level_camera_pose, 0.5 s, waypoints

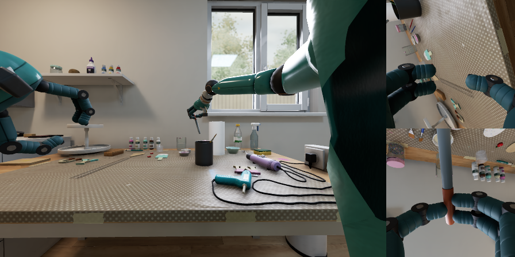R 7 -60 785, -37 54 76, -90 -1 -43, 5, tips 0 -12 129, 12 9 131, -12 9 130. L -236 10 255, 20 60 77, -41 77 -49, 34, tips 0 26 130, 12 -25 130, -12 -25 130. Camera 192, 0 1 100, 100 0 0
R502485446463554576410499457005t500500500i500500500m500500500 L441503314520560577459577451034t500500500i500500500m500500500

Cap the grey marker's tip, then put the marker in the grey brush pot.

R505498439463554575410498457000t500504498i500496498m500497499
